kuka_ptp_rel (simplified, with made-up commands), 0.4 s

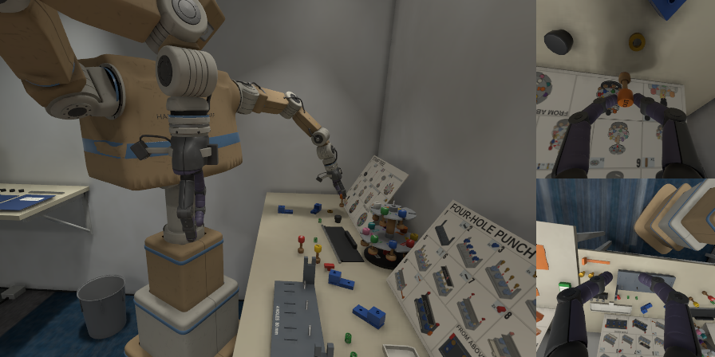R joints 125 35 -117 118 -72 22 45, 347 -253 1097, 0 0 -100, -57 82 0, 38, tips 0 -27 146, 0 27 147. L joints 61 89 -107 76 -24 -5 35, 273 726 874, 31 28 -91, -68 74 0, 18, tips 0 17 145, 0 -17 146. Torso joints 598. Base. Camera 681 -545 1291, -53 81 -26, 83 55 1

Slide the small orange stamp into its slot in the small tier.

R: PTP_REL {A1 -0.06, A2 -0.14, A3 -0.02, A4 -0.22, A5 0.00, A6 0.05, A7 -0.09}
R: GRIP(37.6)
L: PTP_REL {A1 6.48, A2 2.06, A3 10.24, A4 8.23, A5 -13.05, A6 2.23, A7 -20.78}
L: GRIP(3.1)
